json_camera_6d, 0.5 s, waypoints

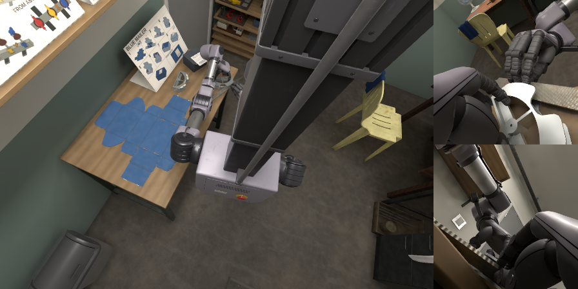R 98 -371 1403, -66 -69 32, 1 -42 -91, 0, tips 15 39 124, 21 53 125, 5 54 125, -11 54 121, -29 50 109. L 37 -425 1403, -9 41 91, -99 0 -10, 53, tips 16 2 125, 24 -88 127, 5 -44 73, -11 -40 65, -27 -38 58. Base. Camera 1940, 10 -42 -90
{"right": {"position": [0.098, -0.371, 1.403], "rotation": [-0.755, 0.591, -0.284, 0.008, -0.424, -0.905], "gripper": 0.000, "thumb": [0.015, 0.039, 0.124], "index": [0.021, 0.053, 0.125], "middle": [0.005, 0.054, 0.125], "ring": [-0.011, 0.054, 0.121], "little": [-0.029, 0.050, 0.109]}, "left": {"position": [0.037, -0.425, 1.403], "rotation": [0.046, 0.913, -0.405, -0.995, 0.004, -0.104], "gripper": 0.053, "thumb": [0.016, 0.002, 0.125], "index": [0.024, -0.088, 0.127], "middle": [0.005, -0.044, 0.073], "ring": [-0.011, -0.040, 0.065], "little": [-0.027, -0.038, 0.058]}, "base": [0.000, 0.000, 0.000]}

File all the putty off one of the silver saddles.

{"right": {"position": [0.101, -0.376, 1.405], "rotation": [-0.755, 0.589, -0.286, 0.012, -0.424, -0.905], "gripper": 0.000, "thumb": [0.022, 0.075, 0.104], "index": [0.019, 0.030, 0.112], "middle": [0.005, 0.043, 0.119], "ring": [-0.011, 0.051, 0.120], "little": [-0.029, 0.050, 0.109]}, "left": {"position": [0.037, -0.419, 1.410], "rotation": [0.041, 0.910, -0.412, -0.996, 0.005, -0.088], "gripper": 0.061, "thumb": [0.015, 0.004, 0.125], "index": [0.025, -0.097, 0.126], "middle": [0.005, -0.044, 0.073], "ring": [-0.011, -0.040, 0.065], "little": [-0.027, -0.038, 0.058]}, "base": [0.000, 0.000, 0.000]}
